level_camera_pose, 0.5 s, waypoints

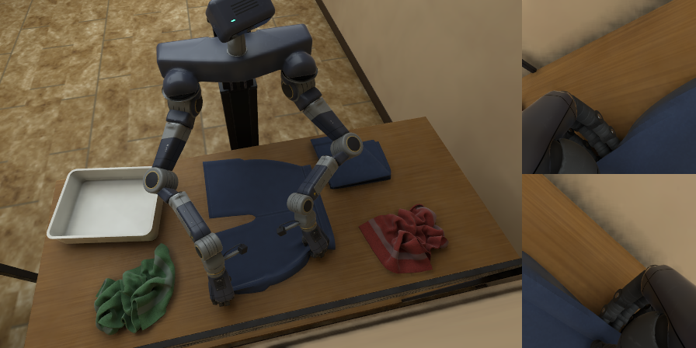R -129 1063 135, 0 100 -1, 29 0 -96, 11, tips 15 28 125, 21 53 126, 4 55 125, -12 57 122, -28 61 109. L 174 1064 283, 0 100 0, -59 0 80, 25, tips 15 -18 124, 21 -58 125, 4 -59 125, -12 -57 122, -28 -59 109. Base. Camera 1079, -1 86 50, 100 1 0
R468766284500600499529500404011t500500500i500500500m500500500r500500500l500500500 L544766321500600500441500580025t500500500i500500500m500500500r500500500l500500500 B500500500

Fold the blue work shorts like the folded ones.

R467767285500600500529500404000t501521496i499488497m500491499r500490500l500488500 L543767322500600500441500580019t500503500i500510499m500509500r500510499l501510500
